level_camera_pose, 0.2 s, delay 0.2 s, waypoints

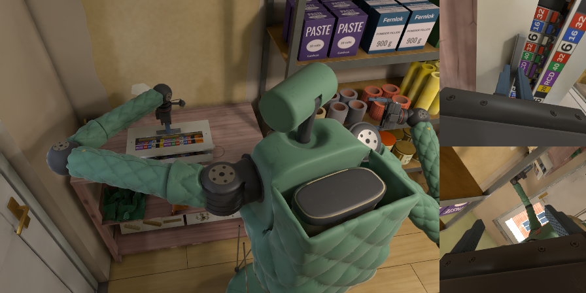R 615 867 1056, -99 -5 13, -10 92 -37, 110. L -273 1019 1143, -1 100 -1, 15 -1 -99, 11. Base. Camera 1139, -2 71 71, 100 2 0
R654717514401495513490592463110 L432755536499600499515499401011 B500500500

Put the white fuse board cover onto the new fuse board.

R654717514401495513490592462110 L432760536500600500515500401000
